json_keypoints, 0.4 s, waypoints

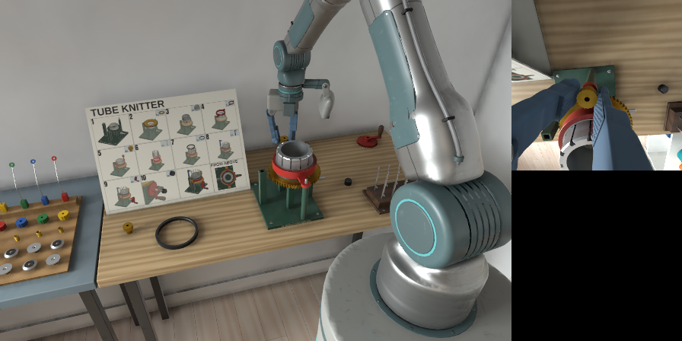R 546 210 152, -2 0 -100, -10 -100 0, 24. Base. Camera -370 258 727, 80 4 -60, 4 -100 -3
{"arm": {"points": [548.1, 209.7, 272.0, 548.4, 232.1, 152.1, 544.0, 188.3, 152.0]}, "base": [0.0, 0.0, 0.000]}

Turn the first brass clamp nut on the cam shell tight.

{"arm": {"points": [538.0, 214.9, 272.5, 545.7, 221.4, 152.5, 529.4, 209.9, 152.5]}, "base": [-0.1, 0.6, 0.000]}
